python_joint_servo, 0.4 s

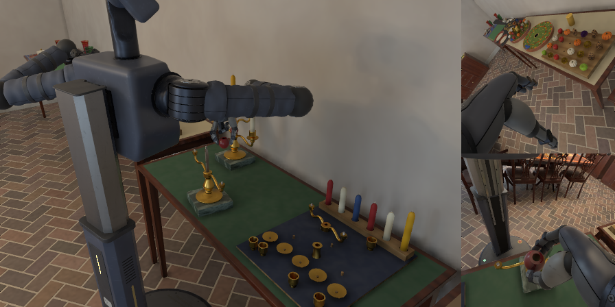R joints 81 32 -94 97 124 -82 -55, 362 -76 303, -34 -24 -91, -55 83 -1, 33, tips 15 21 125, 24 70 125, 7 69 126, -10 43 56, -22 42 51. L joints 104 140 -83 133 68 -81 42, 200 579 423, 0 0 -100, -62 -78 0, 96, tips 15 12 123, 21 -106 124, 4 -106 125, -13 -107 122, -28 -104 102. Torso joints 811. Camera -570 -929 889, 67 59 -45, 65 -76 -3
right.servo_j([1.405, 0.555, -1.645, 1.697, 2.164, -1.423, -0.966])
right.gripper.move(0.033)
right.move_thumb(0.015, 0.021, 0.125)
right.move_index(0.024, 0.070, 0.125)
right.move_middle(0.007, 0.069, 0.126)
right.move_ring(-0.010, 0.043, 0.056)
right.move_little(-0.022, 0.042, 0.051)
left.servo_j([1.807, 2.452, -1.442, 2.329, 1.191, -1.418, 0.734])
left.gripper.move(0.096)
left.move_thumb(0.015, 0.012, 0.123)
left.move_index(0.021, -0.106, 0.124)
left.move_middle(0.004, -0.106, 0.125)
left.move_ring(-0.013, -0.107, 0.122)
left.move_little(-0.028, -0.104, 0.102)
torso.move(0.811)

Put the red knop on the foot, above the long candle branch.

right.servo_j([1.415, 0.374, -1.637, 1.651, 2.170, -1.356, -0.864])
right.gripper.move(0.018)
right.move_thumb(0.016, 0.039, 0.121)
right.move_index(0.023, 0.062, 0.124)
right.move_middle(0.006, 0.060, 0.123)
right.move_little(-0.021, 0.041, 0.051)
left.servo_j([1.807, 2.452, -1.440, 2.332, 1.192, -1.420, 0.735])
